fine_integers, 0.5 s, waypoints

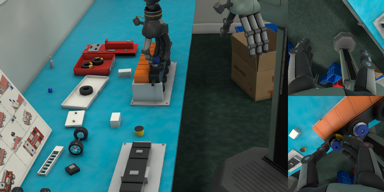R 496 -115 162, 1 0 -100, -93 -36 -1, 34, tips 0 -27 145, 23 24 147, 0 25 147, -23 24 147. L 421 243 318, 0 0 -100, 0 -100 0, 126, tips 0 76 145, 23 -74 147, 0 -74 147, -23 -74 147. Base. Camera 1194 1143 808, -40 -78 -49, -87 49 -7
49640,-11516,16152,-25809,17766,-58,3377,0,-2661,14520,2303,2414,14657,0,2485,14671,-2303,2401,14651,42054,24313,31795,31411,12,-23,12610,0,7573,14487,2303,-7406,14654,0,-7407,14654,-2303,-7407,14654,0,0,0

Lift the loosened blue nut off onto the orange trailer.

49649,-11681,16060,-13054,28529,-77,3376,0,-2642,14534,2303,2388,14597,0,2498,14690,-2303,2455,14641,42047,24289,31806,31413,12,-29,12610,0,7573,14487,2303,-7406,14654,0,-7406,14654,-2303,-7407,14654,-10,3,-1
